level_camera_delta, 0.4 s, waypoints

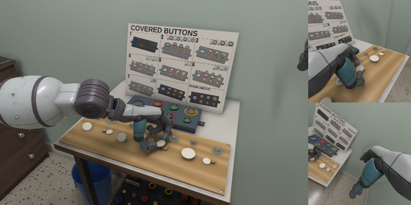R 272 160 307, 0 100 0, 34 0 94, 119, tips 21 -14 152, 30 130 154, 6 130 155. L 16 473 476, 37 90 -23, -74 14 -66, 12, tips 24 -34 134, 26 -79 136, 9 -54 86. Camera 486, 0 55 83, 100 1 0

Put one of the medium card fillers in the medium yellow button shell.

R500500500 L517465546514529509488t500497499i501505498m500499495
